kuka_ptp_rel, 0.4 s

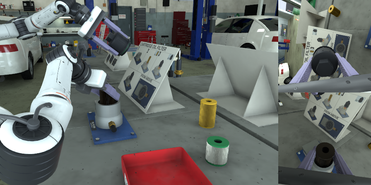R joints 58 41 -61 122 -139 67 40, 538 -52 116, 65 44 -62, 56 -83 0, 54. L joints 96 33 -75 95 -122 74 161, 659 104 278, 76 -17 -62, -65 -22 -73, 75. Torso joints 346. Camera 265 -755 361, 47 83 -30, 87 -49 -1

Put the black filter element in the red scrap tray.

R: PTP_REL {A1 4.92, A2 -0.93, A3 2.81, A4 0.37, A5 5.72, A6 4.71, A7 -0.52}
R: GRIP(43.7)
L: GRIP(65.6)
